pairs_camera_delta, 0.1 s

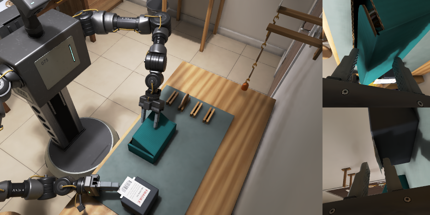R -184 326 1005, 100 3 2, -3 61 79, 25. L -56 71 1154, -13 93 35, 85 29 -45, 60. Base. Camera 1090, 3 -60 -80

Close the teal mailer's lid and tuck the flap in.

R: position x=+15 y=+1 z=+1 rotation rx=+0.0 ry=+0.0 rz=+0.1 | L: position x=-4 y=+5 z=+11 rotation rx=-2.4 ry=+3.7 rz=-2.9 grip=-1 | base forward=+0 left=+0 turn_left=+0.0
